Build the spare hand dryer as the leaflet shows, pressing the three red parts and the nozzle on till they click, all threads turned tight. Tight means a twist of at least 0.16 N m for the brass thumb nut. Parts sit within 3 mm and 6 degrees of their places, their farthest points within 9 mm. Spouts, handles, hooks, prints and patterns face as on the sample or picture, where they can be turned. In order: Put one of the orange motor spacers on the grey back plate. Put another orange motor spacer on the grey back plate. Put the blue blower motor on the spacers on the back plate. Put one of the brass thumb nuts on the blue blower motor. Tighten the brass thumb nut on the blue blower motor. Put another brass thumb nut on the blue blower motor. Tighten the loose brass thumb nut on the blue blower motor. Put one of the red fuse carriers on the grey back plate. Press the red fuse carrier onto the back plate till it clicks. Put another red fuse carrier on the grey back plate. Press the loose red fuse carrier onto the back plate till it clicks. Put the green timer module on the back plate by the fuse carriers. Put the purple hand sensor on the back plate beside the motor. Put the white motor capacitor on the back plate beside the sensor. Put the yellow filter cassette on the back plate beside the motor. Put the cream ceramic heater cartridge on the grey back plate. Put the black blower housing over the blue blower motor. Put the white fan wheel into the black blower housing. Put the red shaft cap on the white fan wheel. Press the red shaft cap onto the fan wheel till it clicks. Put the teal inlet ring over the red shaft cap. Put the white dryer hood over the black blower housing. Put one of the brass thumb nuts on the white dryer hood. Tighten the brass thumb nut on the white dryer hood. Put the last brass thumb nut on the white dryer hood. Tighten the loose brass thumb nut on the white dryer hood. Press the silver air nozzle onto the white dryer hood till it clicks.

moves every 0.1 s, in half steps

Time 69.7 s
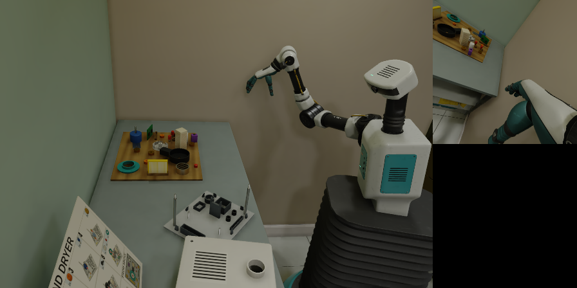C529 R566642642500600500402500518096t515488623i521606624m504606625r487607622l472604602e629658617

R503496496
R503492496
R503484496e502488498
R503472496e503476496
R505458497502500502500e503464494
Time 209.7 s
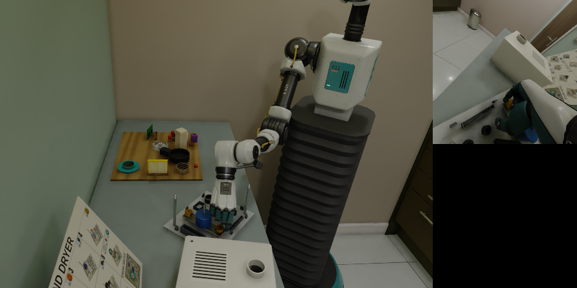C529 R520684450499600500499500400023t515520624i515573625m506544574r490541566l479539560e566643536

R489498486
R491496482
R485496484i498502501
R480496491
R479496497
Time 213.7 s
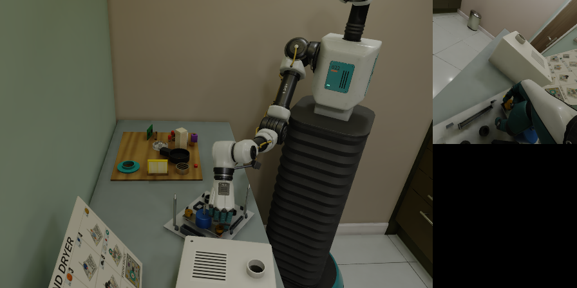C529 R519684449501600500499500400023t515520624i516573625m506544574r490541566l479539560e565642535

R484496486
R482496492
R482496496i499499500
R481498502
R482496505
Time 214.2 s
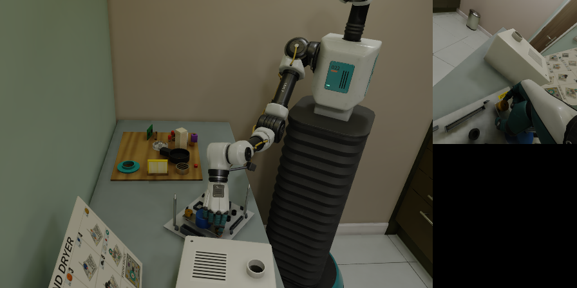C529 R515684447500600500499500400024t515520624i515575626m506544574r490541566l479539560e561638533

R486496498i499497499
R495496487
R521496483
R545496493i501500500
R554498516
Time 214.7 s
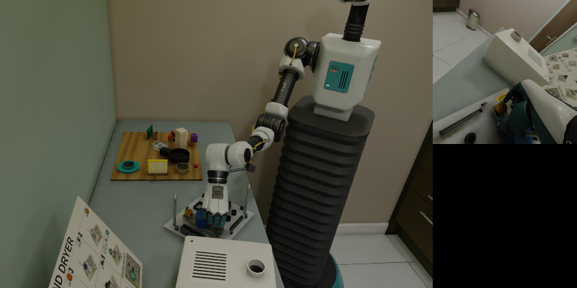C529 R516684445500600500499500400023t515520624i514573625m506544574r490541566l479539560e562638532

R540496537
R514496535
R493496519
R486496498
R489498486
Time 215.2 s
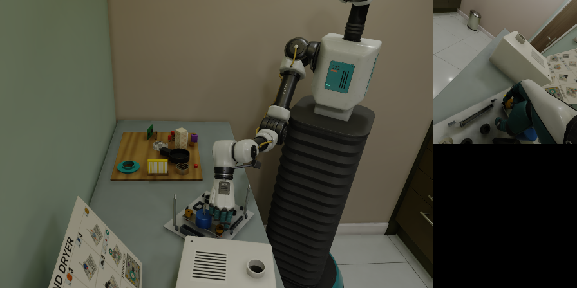C529 R519684450500600500499500400023t515520624i516572625m506544574r490541566l479539560e565642536

R489496482
R485496484i498503501
R482496492
R479496497
R481496502
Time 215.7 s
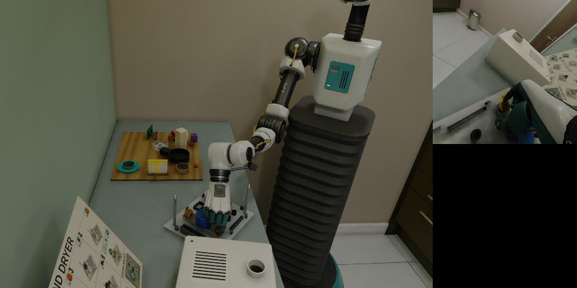C529 R515684447500600500499500400024t515520624i515575626m506544574r490541566l479539560e562639533

R483496503
R486496496i500497499
R495496487
R520496485
R547496493
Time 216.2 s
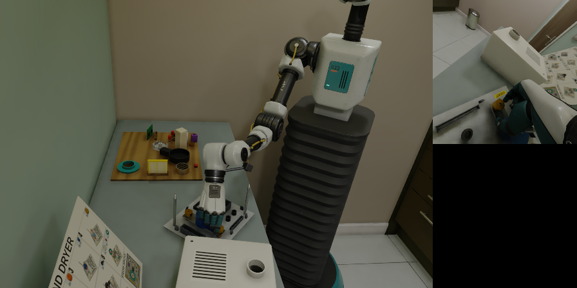C529 R513684445500600500499500400023t515520624i515573625m506544574r490541566l479539560e560636531

R554498516
R540496537
R514496535
R494498517
R486496498
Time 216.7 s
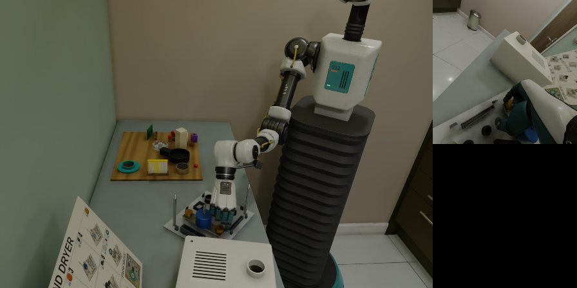C529 R520684450500600499499499400023t515520624i515573625m506544574r490541566l479539560e566643537

R489498486
R488496483i500501500
R484496486
R482496492i499502500
R480496495
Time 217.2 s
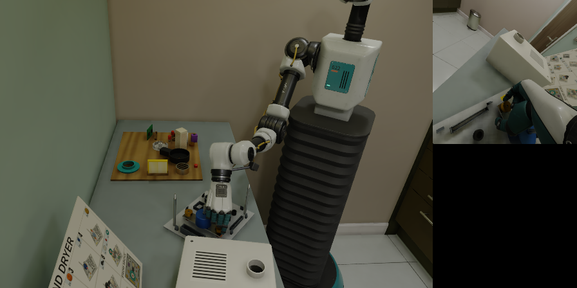C529 R517684447500600500499500400023t515520624i516574625m506544574r490541566l479539560e563639533

R479496501
R482496505
R486496496i499498500
R495496487
R520496485i500498500
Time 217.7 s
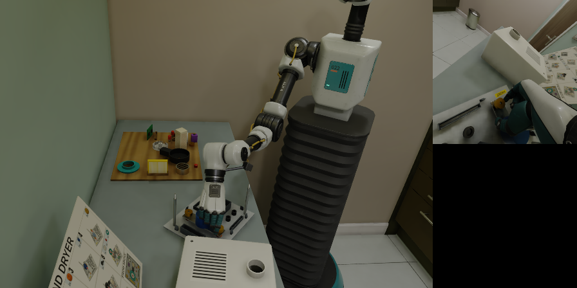C529 R512684446500600500499500400024t515520624i514574625m506544574r490541566l479539560e560637532

R544496490
R541498497i501499500
R520494500
hold
hold
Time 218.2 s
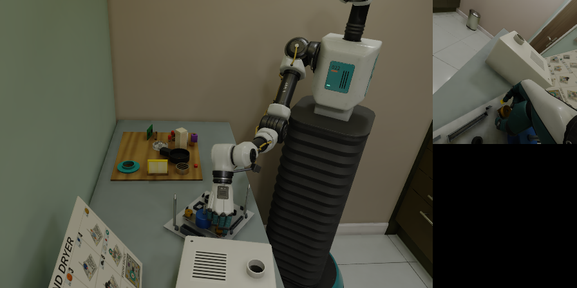C529 R518684445500600500499500400023t515520624i515574625m506544574r490541566l479539560e564638532

hold
hold
R515496520
R524496538
R516498536
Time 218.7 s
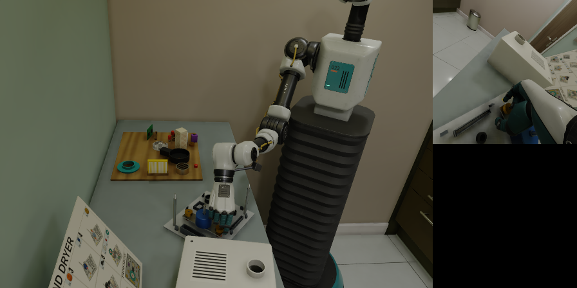C529 R520684448500600500499500400023t515520624i515574625m506544574r490541566l479539560e566642535

R496496518
R486498498
R489498486502500501500
R489496482
R485496484
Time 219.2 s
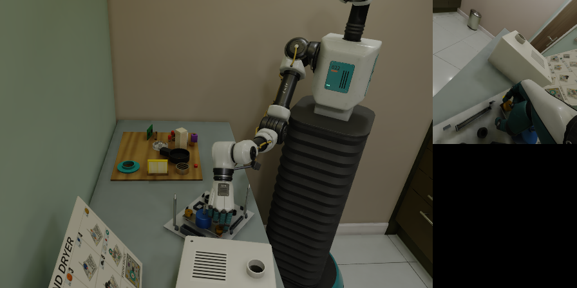C529 R518684448500600500499500400022t515520624i516572625m506544574r490541566l479539560e564641534

R482498492i498501500
R481496498i498501500
R481496502
R482496505i499498500
R486496496i500497500
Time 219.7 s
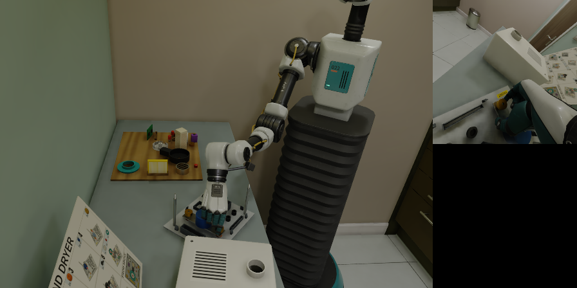C529 R513684447500600500499500400024t515520624i514576625m506544574r490541566l479539560e561638533

R497496488
R521494483
R545496493i501499500
R552498516
R540496537
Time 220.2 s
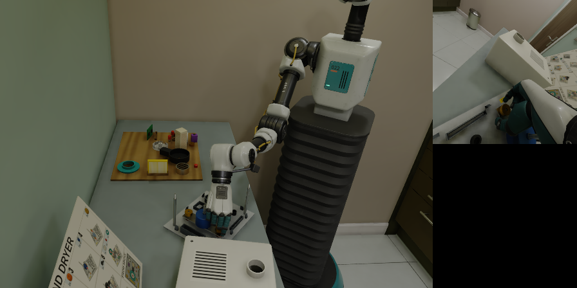C529 R518684445500600500499500400023t515520624i515573626m506544574r490541566l479539560e565639533

R514496535
R493498519
R486498498
R489498486
R489496482i499501500
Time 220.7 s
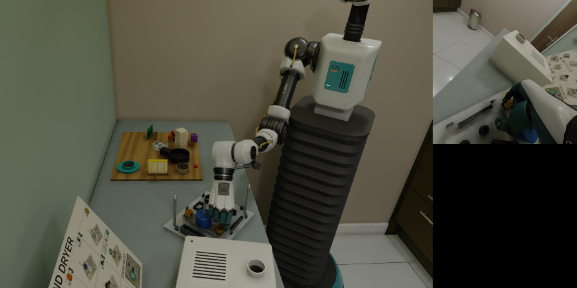C529 R519684449500600500499500400022t515520624i516572625m506544574r490541566l479539560e565641535

R485496484
R482496492i498502500
R479496497
R481496502
R483496503
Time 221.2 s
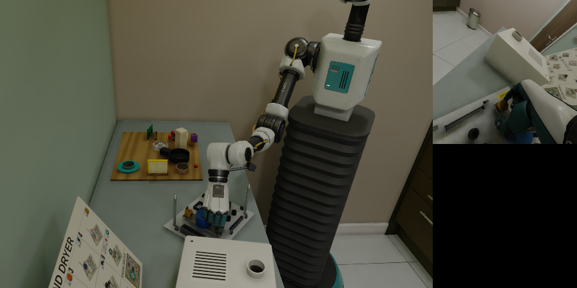C529 R514684447500600500499500400024t515520624i514576626m506544574r490541566l479539560e561638533

R488496497i500498500
R495496487
R520494485
R545496494
R553498518
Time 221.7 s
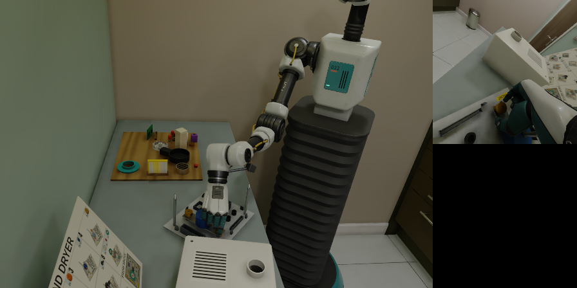C529 R516684445500600500499500400023t515520624i514574626m506544574r490541566l479539560e562638531

R541496535
R514496535
R494498517
R486498498
R489498486i500499500
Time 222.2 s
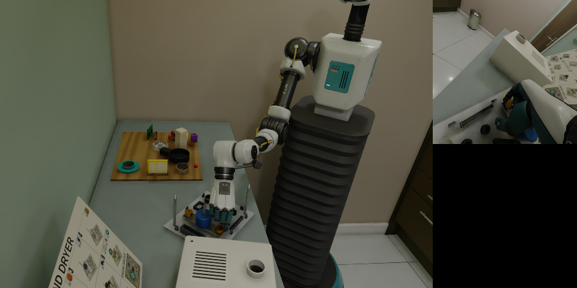C529 R519684450500600500499500400023t515520624i515573626m506544574r490541566l479539560e566642536

R488496483
R484496486
R482496492
R479498497
R481498502i500499499
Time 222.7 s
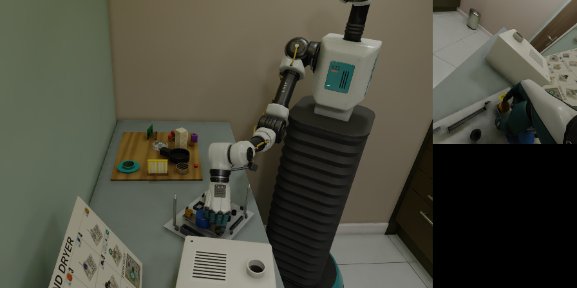C529 R516684446500600500499500400024t515520624i515575626m506544574r490541566l479539560e562639533

R482496505i500498499
R486496496
R495496487
R520496485i500497500
R542494491i500499500
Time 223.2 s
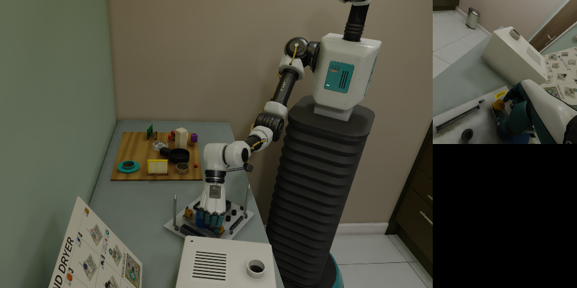C529 R513684445500600500499500400023t515520624i515573625m506544574r490541566l479539560e560636531

R541496497
Ri500501500
R504498502
hold
hold
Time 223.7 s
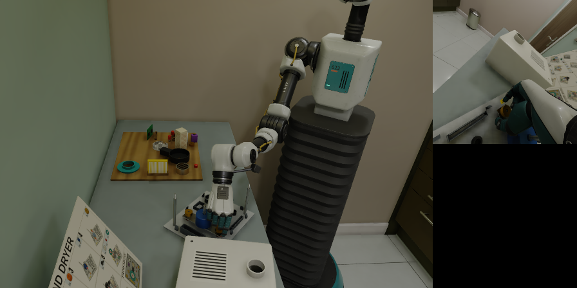C529 R518684445500600500499500400023t515520624i515573625m506544574r490541566l479539560e564638531

hold
R517496521
R526496539
R516498536
R494494517
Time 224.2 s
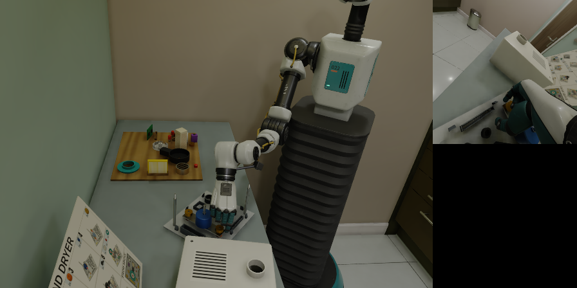C529 R521684450500600500499500400023t515520624i515573625m506544574r490541566l479539560e567643536

R486496498
R489498486
R489496482
R485496484i499502501
R482496492i499501501
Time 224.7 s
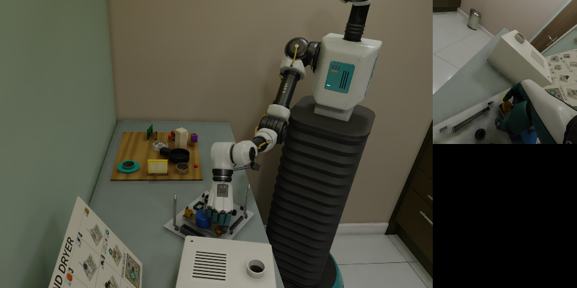C529 R518684447500600500499500400023t515520624i516574625m506544574r490541566l479539560e564640534

R481496498
R481496502i499499500
R483496503
R486496496i499497499
R497498488
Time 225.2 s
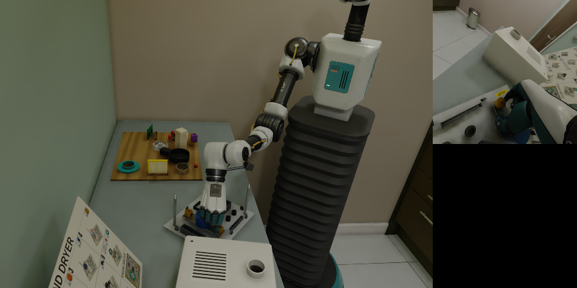C529 R512684447500600501499501400024t515520624i514574626m506544574r490541566l479539560e560637533

R522496486
R545496493i501500500
R552496516
R540496537
R516498536
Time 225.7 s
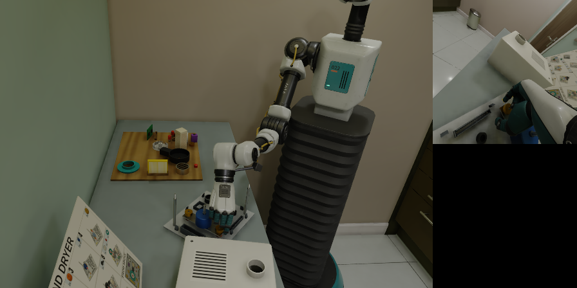C529 R520684448500600500499500400023t515520624i515573625m506544574r490541566l479539560e566642535

R494498517
R484496497
R489498486
R490496484500500500500
R487496485
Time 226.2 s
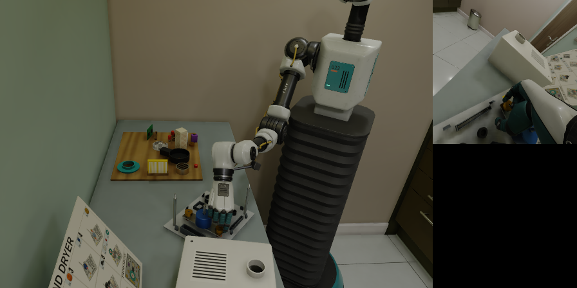C529 R518684448500600500499500400023t515520624i516572625m506544574r490541566l479539560e565641534

R482496492i498501500
R480496495
R479496501
R480496504
R486496498i500498500
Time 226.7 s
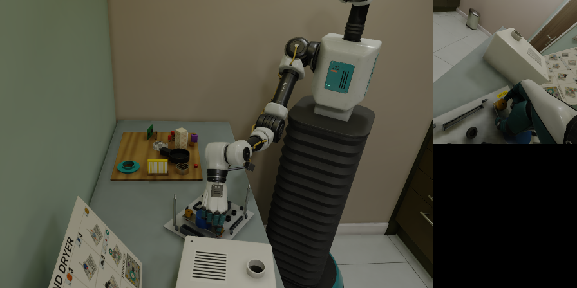C529 R513684447500600500499500400024t515520624i514575625m506544574r490541566l479539560e560638533

R497496488i500497500
R523494484i500499500
R545496493
R552498516
R540496537i501500500
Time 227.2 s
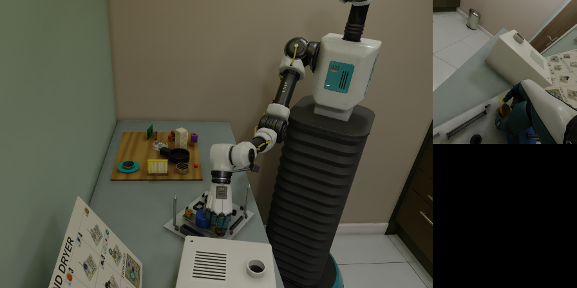C529 R518684445500600500499500400023t515520624i514574625m506544574r490541566l479539560e564639533

R514496535
R493498519
R486496498
R489498486
R489496482
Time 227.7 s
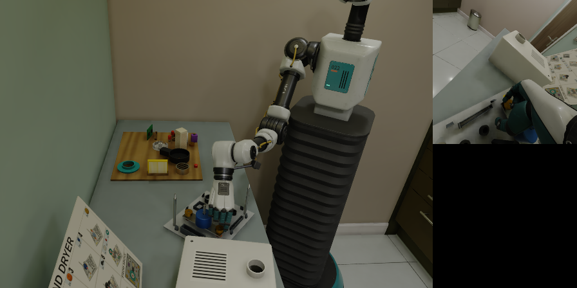C529 R519684449500600500499500400022t515520624i516572625m506544574r490541566l479539560e565642535

R485496484i498501500
R482496492i498502500
R478496496
R477496502
R483496503
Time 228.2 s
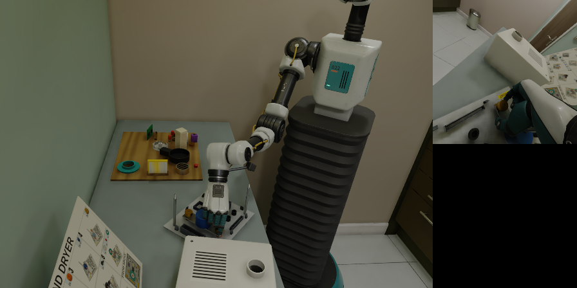C529 R514684447500600500499500400024t515520624i515575626m506544574r490541566l479539560e561638533

R488496497
R498496486i500498500
R521494483
R544496490
R540498499
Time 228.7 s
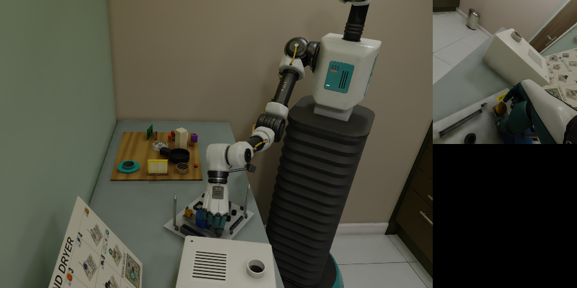C529 R516684444500600500499500400023t515520624i514574625m506544574r490541566l479539560e562637531

hold
hold
hold
hold
hold
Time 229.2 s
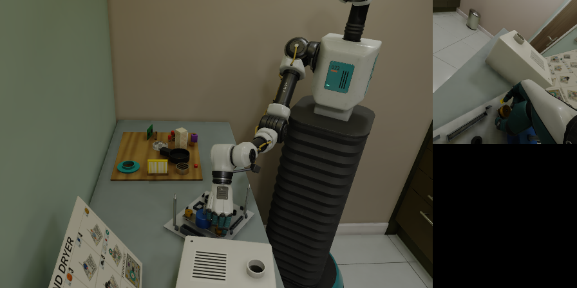C529 R518684444500600500499500400023t515520624i514574625m506544574r490541566l479539560e564638531

R517496521
R526496539
R515498538
R494496517
R486496498
